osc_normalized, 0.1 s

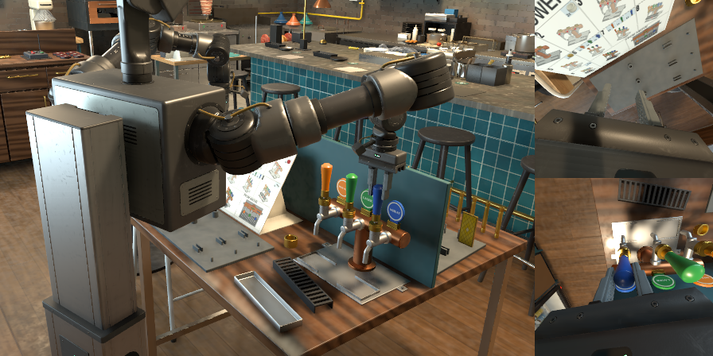R 502 -377 294, 0 0 -100, 15 99 0, 30. L 610 260 312, 0 0 -100, -86 -51 0, 44. Base. Camera -696 -880 817, 76 54 -36, 59 -81 2

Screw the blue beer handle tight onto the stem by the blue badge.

[0.000, 0.002, 0.000, 0.001, 0.000, -0.347, 0.67, 0.000, 0.000, 0.000, 0.000, 0.000, 0.000, 0.20, 0.000, 0.000, 0.000]
